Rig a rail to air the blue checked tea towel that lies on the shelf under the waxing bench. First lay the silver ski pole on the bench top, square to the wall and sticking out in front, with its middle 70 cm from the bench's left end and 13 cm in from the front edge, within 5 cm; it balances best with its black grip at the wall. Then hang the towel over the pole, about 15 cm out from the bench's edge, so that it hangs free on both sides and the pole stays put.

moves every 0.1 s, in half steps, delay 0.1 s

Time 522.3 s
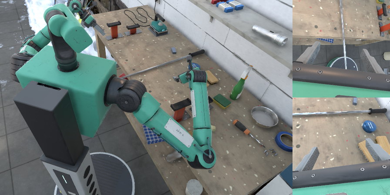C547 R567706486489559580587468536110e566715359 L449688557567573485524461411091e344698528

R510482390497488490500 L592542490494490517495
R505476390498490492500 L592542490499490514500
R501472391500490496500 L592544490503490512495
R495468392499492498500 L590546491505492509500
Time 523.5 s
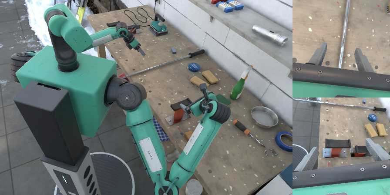C547 R562683419478552582584468543110e529726335 L509720554558580515544486411065e390702529

R455444411512504521500e437478449 L578554507531494486500
R450442411515506521500e436484459 L572552509527496487500
R446440416516508523500e438498474 L564550511519498489500
R443440422518510527500e435498480 L554546513510498494500
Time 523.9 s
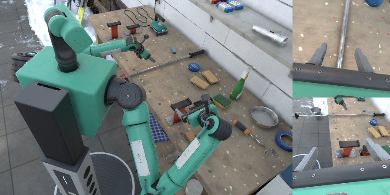C547 R552671400476540589591476535110e516723326 L525732555563571531546499411065e400708524

R440440429519512528500 L542542512
R435442434519512528500 L532534511502500499500
R439446443518512527500 L518522508
R444454452517510525500e445510502 L506508503
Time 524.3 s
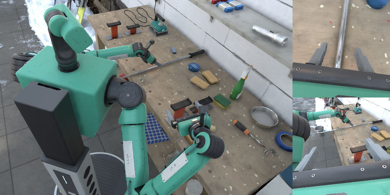C547 R540659386479523595597490524110e500722323 L534739558564570533546500411065e408709520

R450462462516510523500e453512507 L498500501
R459468470514508520500
R473478481510506513500
R485490490
